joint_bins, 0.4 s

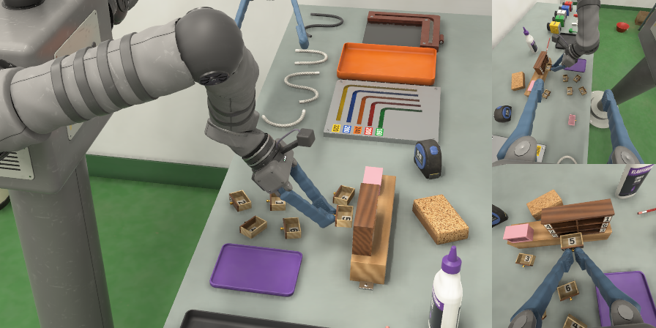R joints 114 -4 -134 115 -150 72 114, 519 37 64, 67 4 -75, 6 -100 0, 4. L joints 4 79 16 126 -78 90 -78, 370 259 291, 12 -77 -63, -99 -6 -11, 124. Camera 661 -1139 982, -20 80 -56, 98 22 -3

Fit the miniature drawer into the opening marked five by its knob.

125 126 128 123 130 126 124 0 128 128 128 128 128 128 128 255
